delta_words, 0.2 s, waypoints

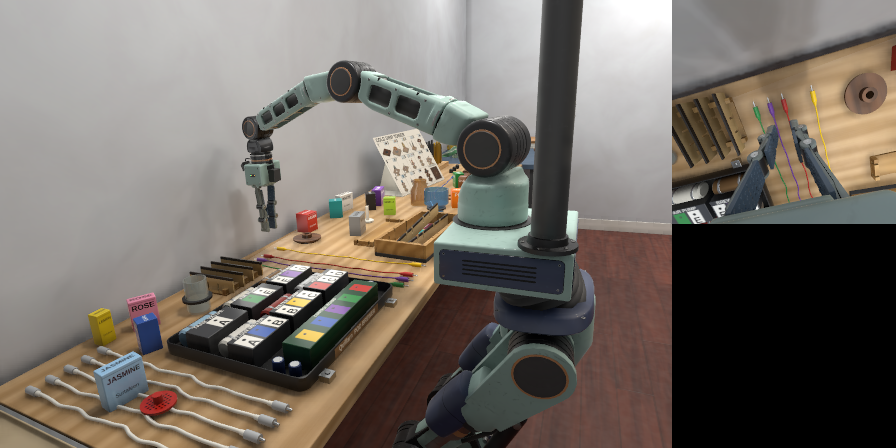R -226 358 1298, 0 100 1, 48 0 88, 24. Base. Camera 1235, -2 28 96, 100 7 0

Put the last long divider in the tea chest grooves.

R right 0 B502524502
